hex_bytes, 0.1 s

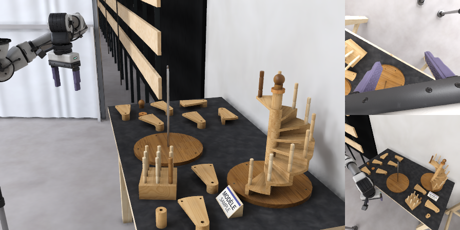R -386 384 1297, 1 100 2, -86 0 50, 88. Base. Camera 746, 0 36 93, 100 0 0

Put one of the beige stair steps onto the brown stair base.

6C081A88A7D87FA613333800800800
